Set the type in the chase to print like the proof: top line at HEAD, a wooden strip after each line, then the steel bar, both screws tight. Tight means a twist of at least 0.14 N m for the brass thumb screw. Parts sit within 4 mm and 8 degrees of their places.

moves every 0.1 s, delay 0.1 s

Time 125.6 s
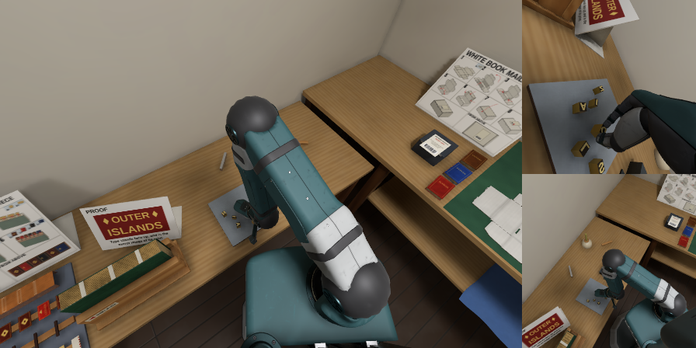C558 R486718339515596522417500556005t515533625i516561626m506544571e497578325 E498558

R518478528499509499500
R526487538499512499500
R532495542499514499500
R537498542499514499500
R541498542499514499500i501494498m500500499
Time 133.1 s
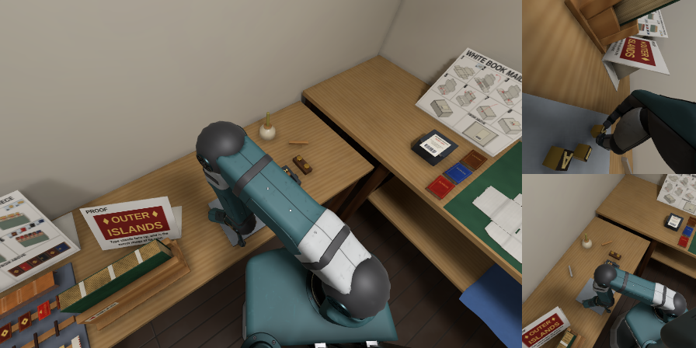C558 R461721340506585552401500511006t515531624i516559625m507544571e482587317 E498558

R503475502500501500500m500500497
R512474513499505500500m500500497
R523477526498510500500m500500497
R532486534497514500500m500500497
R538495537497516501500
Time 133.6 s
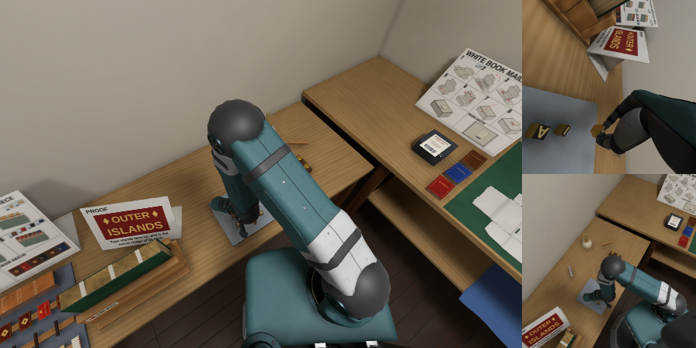C558 R468709347512586549402501522005t515532624i516559625m507544566e490574317 E498558

R542499537497517501500
R545499535498517500500
R548499532498517500500
R550499530497517501500
R552499528497517501500
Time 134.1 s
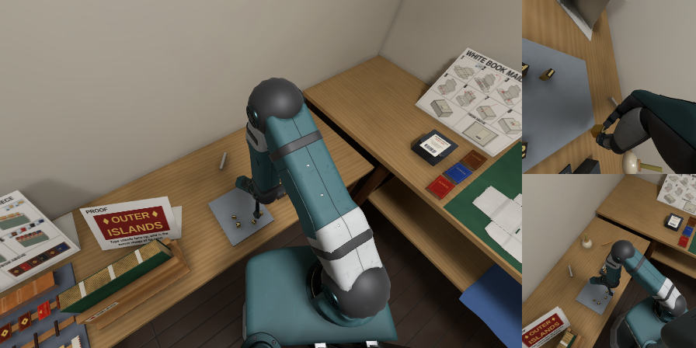C558 R494709366525590537416501554005t515532624i516559625m507544565e510571329 E498558

R553498525498517501500
R554498522498516501500
R552500519498515501500
R539506513499511500500
R524511506499507500500
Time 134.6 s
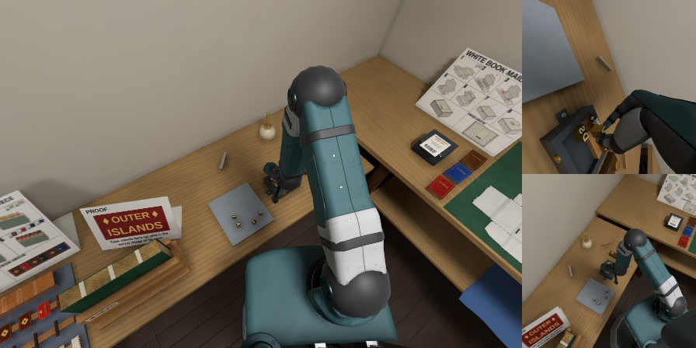C558 R518709376531591526433502574005t515532624i516559625m507544565e524570334 E498558

R512509503
hold
hold
hold
R501501499504501501500
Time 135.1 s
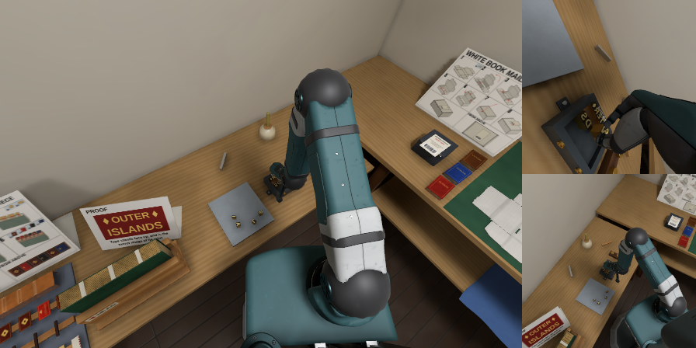C558 R523712377532592524436503577005t515532624i516559625m507544565e528573337 E498558

R502502499507502502500
R501505499505502502500
R500508500
R500512501
R500513500
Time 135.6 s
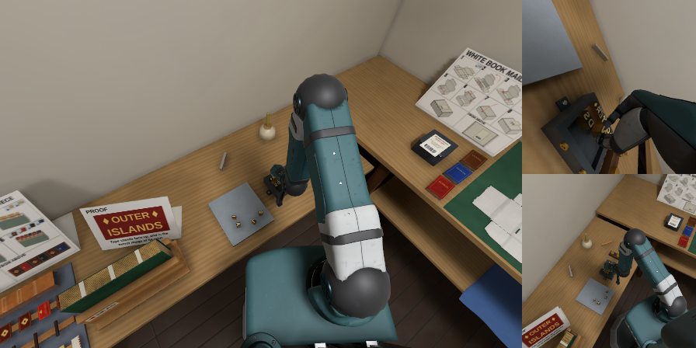C558 R523715377530591529438496578005t515532624i516559625m507544565e528578339 E498558

R499509500
R497504500500500500500
R497502499
R497501498500500501500
hold
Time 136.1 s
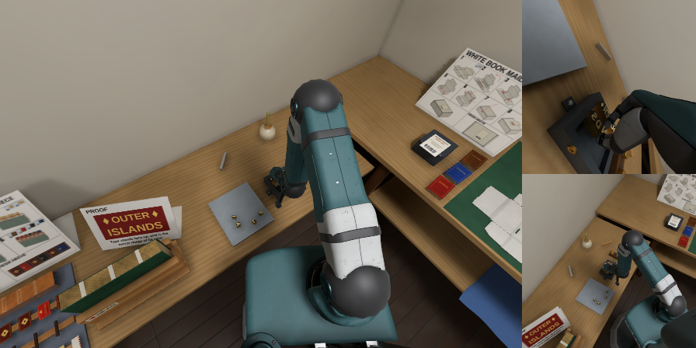C558 R522718377530591529438495578005t515532624i516559625m507544565e527582341 E498558

hold
hold
Rt500503499i500497499
Rt500499500i500499500
R500500499t500498500i500502500
R500498499t500496500i500504500
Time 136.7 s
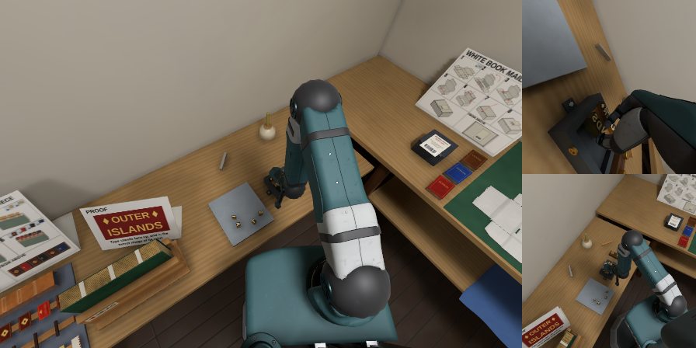C558 R522718377529591529438495578007t515530624i516560626m507544565e527582341 E498558

R500492500
R499486499499500500500t500499500i499504500m500500502
R492485495498501503500m500501503
R483487489498503507500i500502500m499500504
R470492480496505512500m499500504
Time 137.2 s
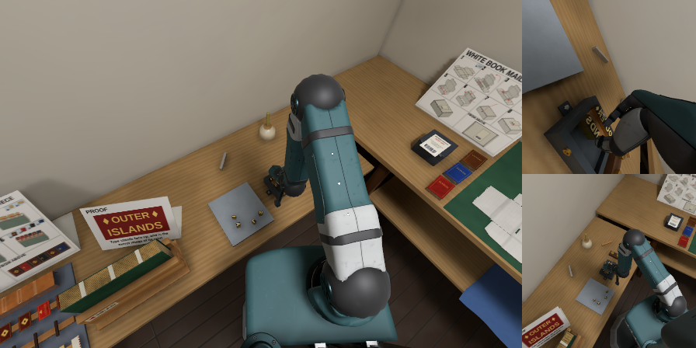C558 R519713375527592527439494579012t515528624i515565625m507545567e525575337 E498558

R459497471494507516500m500501503
R457499465493508518500t500499500m500500502
R458500462492508518500m500500502
R461501460491508517500m500500502
R465501458490508517500m500500502
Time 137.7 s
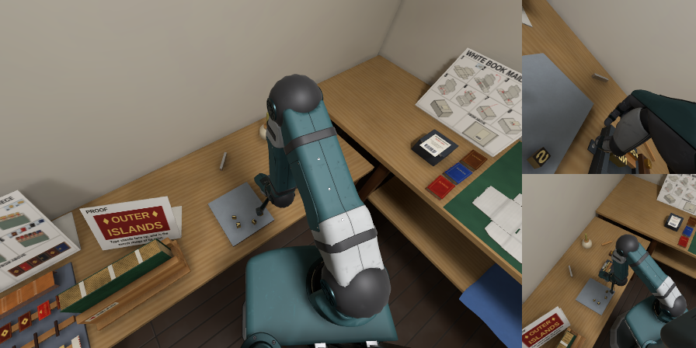C558 R500711360503599515452488587013t515527624i515566626m506544571e514574333 E498558

R468501456489509516500
R471502456488509516500m500500501
R475505457489508515500m500499501
R480509461490507513500
R488516474493505508500m500499501
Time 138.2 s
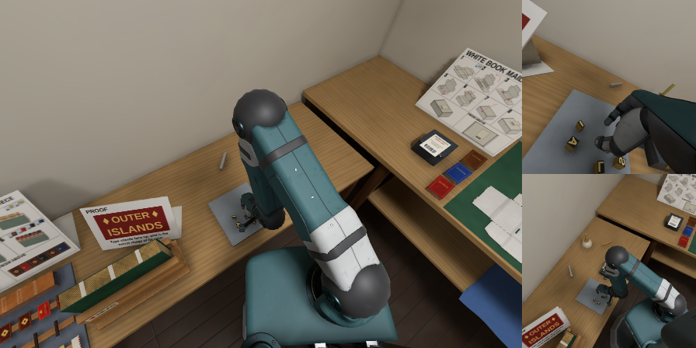C558 R483713336474597497469495595013t515527624i516566626m506544573e498578326 E498558

R494520487496502504500
R497513495
R499504498
hold
R500500500
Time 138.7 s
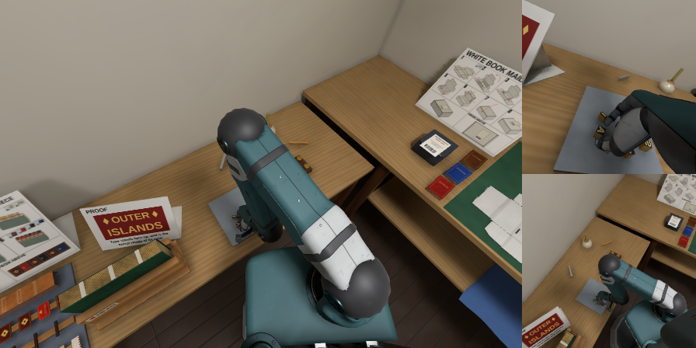C558 R479719328466594491474500597013t515527624i516566625m506543574e491587326 E498558

R500501501t500504500i500495500
R497506502
R495510503t500504500i500495500
R496507503t500503500i500494500
R499502501500498498500t500503501i500499500
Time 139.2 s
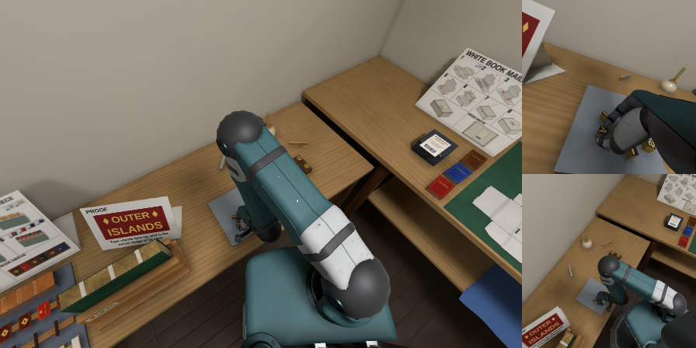C558 R478721329466594491474500596007t515531624i516562626m506543574e490589326 E498558

R498500501503491492500t501500500i500498499
R497500501505482486500t500500499m500500499
R496500500508476483500t500500499
R496500499510472483500m500500498
R496500499513469483500
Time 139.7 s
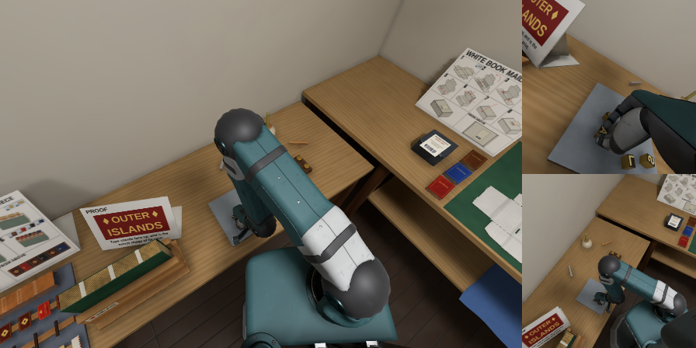C558 R477722329489599494446499584006t516530624i516559625m507543573e490584323 E498558

R496501498515468484500
R497501498518467486500
R497501497520467487500
R499502496522469489500
R500503495525471491500
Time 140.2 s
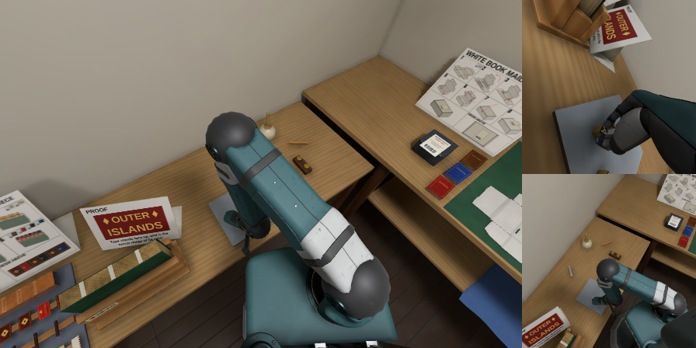C558 R476723330511596524410499543006t515530624i516559625m507543572e486584320 E498558

R501504495527474494500
R501504496526478496500
R501502497516488498500
hold
hold
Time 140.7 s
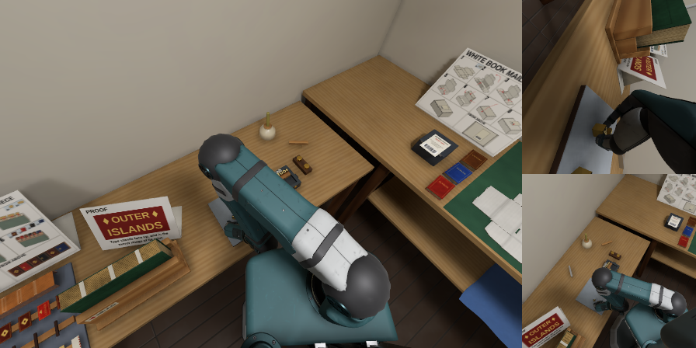C558 R476723329501576565400501501006t515530624i516559625m507543572e480598319 E498558

R500500500500500500500
Ri500499500
Ri500499500
R500498500t500499500i500501500
R500493500t500496500i500503500
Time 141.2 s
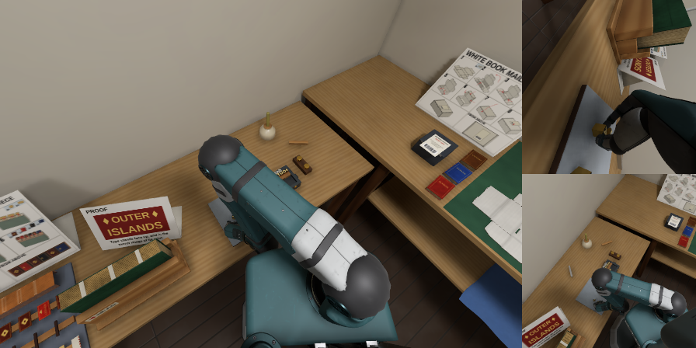C558 R476723329501575566400500501006t515530624i516559625m507543572e480599319 E498558

R501488500499501501500i500504500
R501490501493508506500t500498500i499505500m500500501
R501494502486517513500i499504500
R502497503479525520500t500501500m500500502
R503498503474532525500i500502500
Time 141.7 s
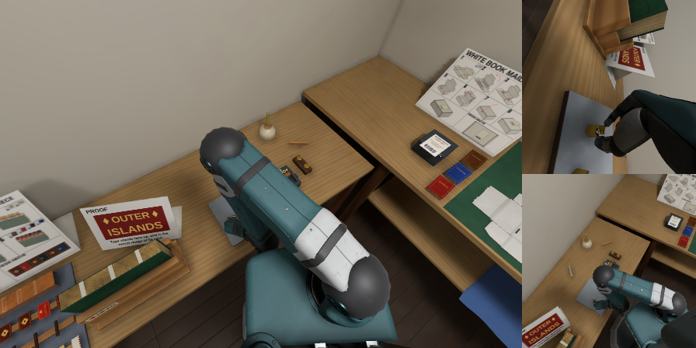C558 R477719329501585553403488520013t515527624i515565625m507543573e482594320 E498558

R504498503473535528500
R505498503473535528500
R506499503473535529500
R506500502474535529500
R507501501474534530500
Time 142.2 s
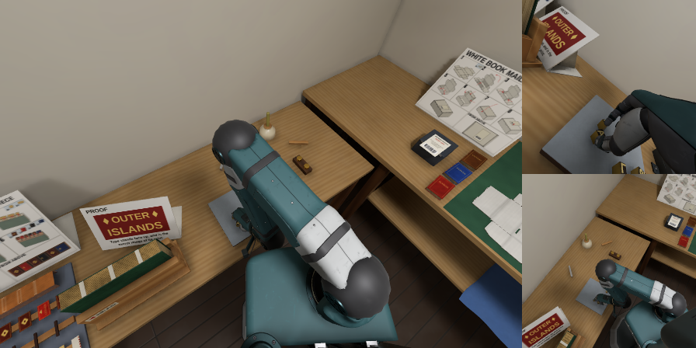C558 R478719329472595512450475583012t515528624i515566625m507543574e487594325 E498558

R507502501476533529500
R505502501481526523500
R503502501487518516500
R503501500493509509500
R502500500498503503500
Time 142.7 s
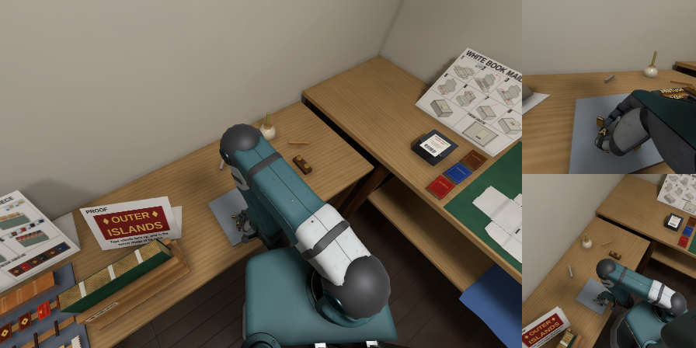C558 R479719329437578502501499600012t515528624i515566625m507543574e490601329 E498558

hold
hold
R497505503t500505500i500496500
R495510506
R497508504i500495500
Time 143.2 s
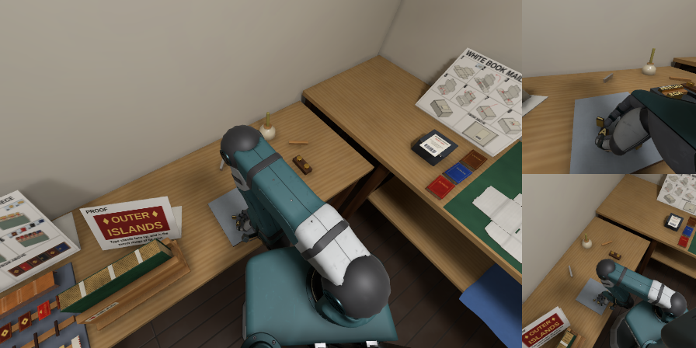C558 R478721330436577502502500600009t515530624i515564625m507543574e490602330 E498558

R499502502500499498500t500504500i501495500
R498499501501491488500t500499500i500497500
R496498501502483477500t500500499i500499500m500500499
R496498501503477473500i500500499
R496498501505473474500t499503499i500498499m500500498
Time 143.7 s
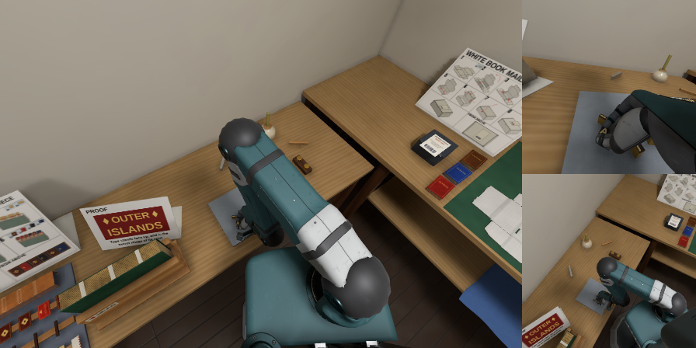C558 R477722330461592493479499598006t516531624i515561626m507544574e491591327 E498558

R495499500508470476500t500503500
R495499499510468478500
R495500498512467480500t500502500
R496501497515466482500
R497501496517467485500
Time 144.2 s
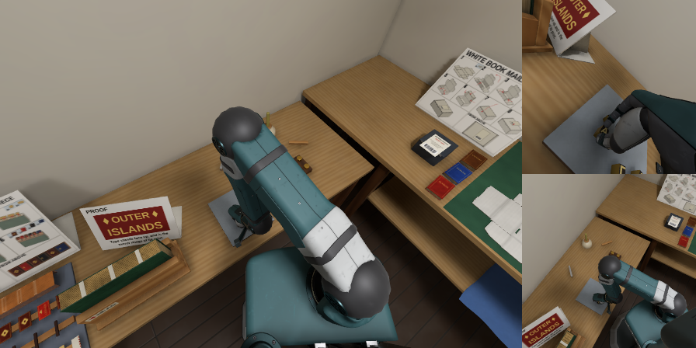C558 R477722330500600501431499573006t515532624i515561625m507544572e490583322 E498558

R498501495518468487500
R499502495520469489500
R500503495522472491500
R500503495523475493500
R501503495522479495500
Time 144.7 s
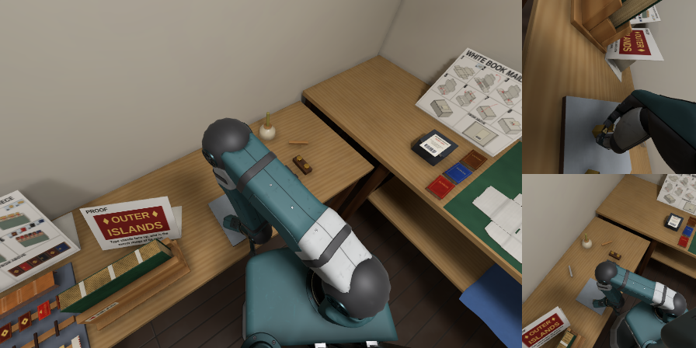C558 R477723330509588547402500519006t515532624i515561625m507544572e483590320 E498558

R501502497513488498500
R501501499505496499500
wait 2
Ri500499500
Rt500501500
Rt500499500i500501500
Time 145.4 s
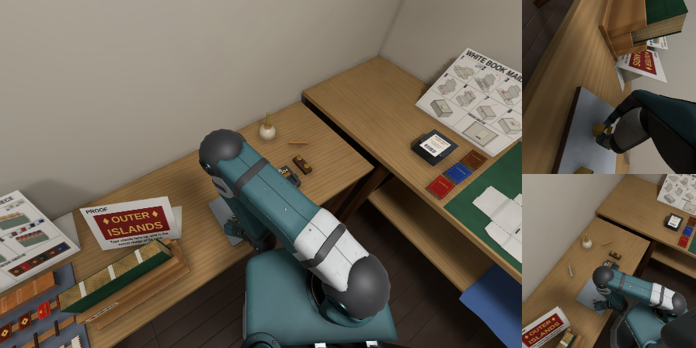C558 R477723329505581559400501507007t515531624i515562626m507544572e481595320 E498558

Rt500497500i500503500
Rt500497500
hold
Rm500500501
hold
Ri499501500m500500502
R500498500
R500497500i500501500
R500498500
R500499500
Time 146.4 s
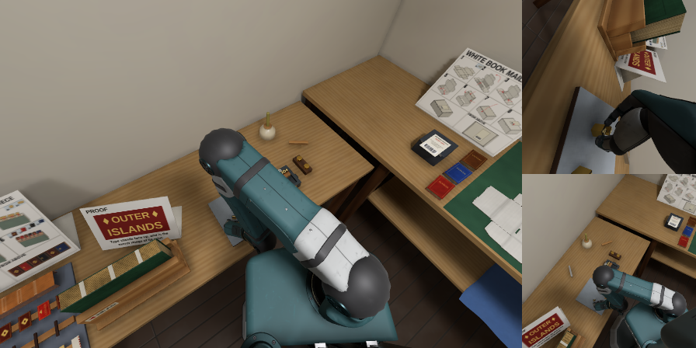C558 R477722329505581558400501507011t515528624i515565626m507543574e481594319 E498558

hold
hold
R499499503491508502500t500505500i500494500
R499498505484515503500
R499498503489511502500t500505500i500494500
R500498501t500501500i500498500
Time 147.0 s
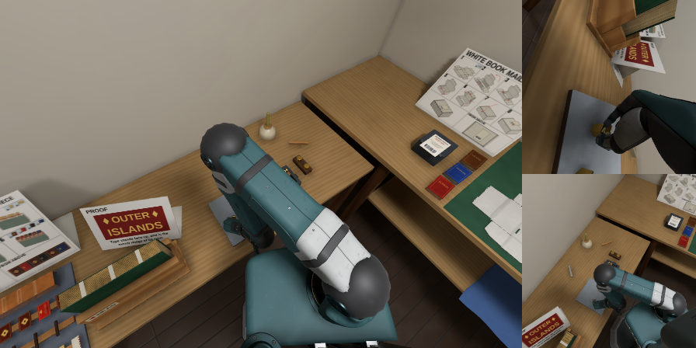C558 R477722330509588547402500519006t515531624i515562626m507544574e483589320 E498558

R500495500t501504498i501494498m500500499
R500490500t501507498i501492497m500500497
R500482500
R502476502499501500500t500508498m500500497
R507475514499505500500m500500497
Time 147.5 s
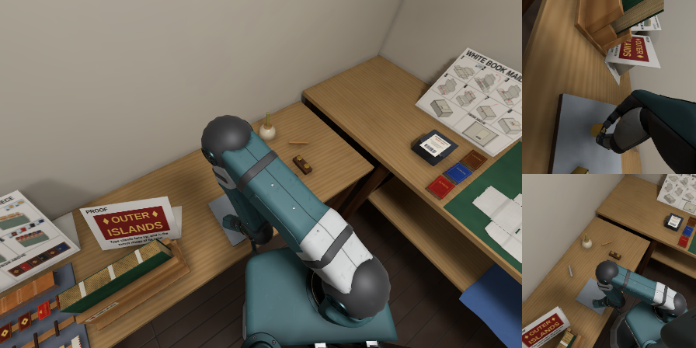C558 R476718330510589544402500522005t515532624i516559625m507544572e485583318 E498558

R514478528499510500500m500500497
R521486538498514501500
R526495542498516501500t501507498m500500497
R531499543498516501500
R535499543499516500500m500500497
